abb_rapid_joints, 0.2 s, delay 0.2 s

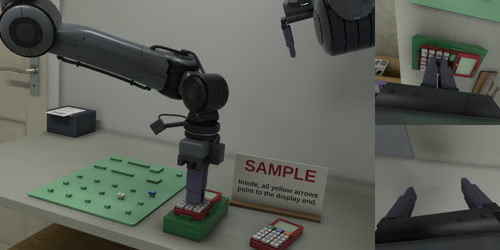R joints 30 8 -24 93 -13 -108 22, 595 -187 364, 30 -30 -91, -11 93 -34, 94. L joints 12 5 -59 78 -54 -74 21, 254 -48 64, 0 0 -100, 100 -1 0, 10. Torso joints 786. Base. Camera -502 -337 406, 90 38 -24, 40 -91 8
T_ROB_R: MoveAbsJ [30.4,8.2,-23.6,92.6,-13.0,-107.5,21.9], vmax, fine, tool0;
T_ROB_R: g_MoveTo 94.0;
T_ROB_L: MoveAbsJ [11.7,4.6,-59.1,78.4,-53.9,-74.4,20.8], vmax, fine, tool0;
T_ROB_L: g_MoveTo 10.0;
Set_torso [785.8];
Set_base [0.0,0.0,0.0];

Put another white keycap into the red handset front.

T_ROB_L: MoveAbsJ [11.6,4.7,-59.1,78.4,-53.7,-74.2,20.9], vmax, fine, tool0;
T_ROB_L: g_MoveTo 25.0;
Set_base [0.1,-0.1,0.0];
